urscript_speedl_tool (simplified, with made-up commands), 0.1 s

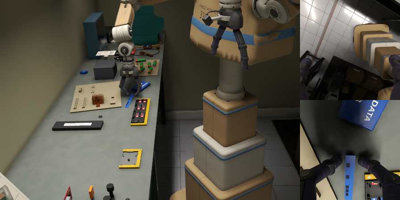R -145 711 1455, 0 100 0, 98 0 -20, 26, tips 0 -21 146, 0 21 147. L 209 355 930, 0 100 0, -44 0 90, 126, tips 0 75 146, 0 -74 147. Base. Camera 730, -4 46 89, 100 8 0

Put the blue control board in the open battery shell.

right: speedl(in_tool([0.005, 0.004, 0.010, 0.00, 0.00, 0.00]), a=5)
right: rq_move(202)
right: set_thumb([0.000, 0.000, 0.000])
right: set_index([0.000, 0.000, 0.000])
left: speedl(in_tool([0.000, 0.000, 0.000, 0.00, 0.00, 0.00]), a=5)
left: rq_move(0)
left: set_thumb([0.000, 0.000, 0.000])
left: set_index([0.000, 0.000, 0.000])
set_base([0.000, 0.000, 0.00])
